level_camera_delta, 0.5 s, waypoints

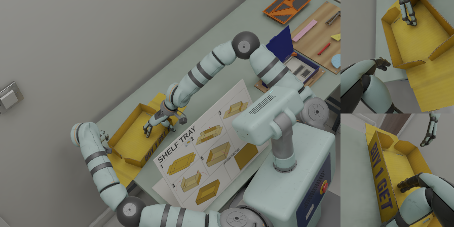R -123 1471 900, 10 99 -8, -99 9 -13, 81, tips 12 -11 103, 18 90 104, 4 88 106. L -332 1411 781, -13 95 -29, -16 -30 -94, 81, tips 13 31 89, 18 -110 90, 4 -111 91. Base. Camera 2340, -5 83 56, 100 6 0

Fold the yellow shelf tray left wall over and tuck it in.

R501510500500500496500t500500500i500501499m498513498 L494510389524524497500t501501500i499500500m500500500 B500500500
